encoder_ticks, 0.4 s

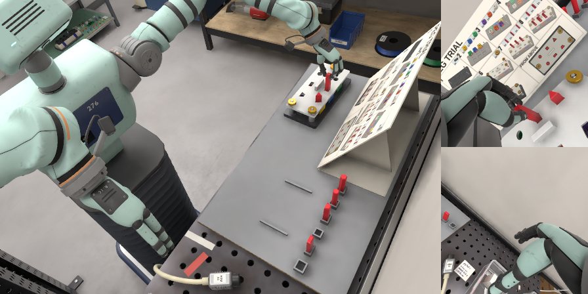R joints 131 60 -90 94 -113 93 -146, 525 -110 402, 0 0 -100, 100 0 0, 81, tips 13 -10 103, 18 89 104, 3 89 105. L joints 13 107 -30 82 132 -36 -9, 447 616 130, 3 2 -100, -100 -5 -3, 10, tips 13 -28 105, 18 -50 105, 3 -51 106. Torso joints 255. Base. Camera 823 -149 866, -51 38 -78, 75 64 -18
3534,2730,1027,3118,757,3110,392,81,13,-10,103,18,89,104,3,89,105,2193,3267,1701,2985,3554,1633,1941,10,13,-28,105,18,-50,105,3,-51,106,255,0,0,2048

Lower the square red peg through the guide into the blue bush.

3534,2729,1027,3118,757,3110,392,81,13,-10,103,18,89,104,3,89,105,2191,3265,1700,2987,3550,1638,1941,0,13,-34,103,18,-47,105,3,-48,105,255,0,0,2048
